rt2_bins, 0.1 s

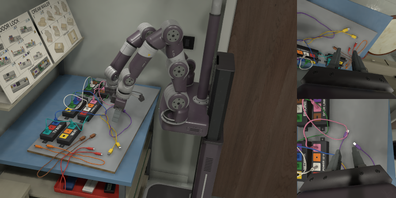R 427 -53 118, 5 -44 -90, -100 -9 -1, 36. L 331 263 203, 23 2 -97, -10 100 0, 36. Base. Camera -19 1512 1074, 14 -85 -51, -98 -19 6

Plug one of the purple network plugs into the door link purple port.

0 124 127 126 121 128 140 159 128 128 128 128 128 128 158 128 128 128
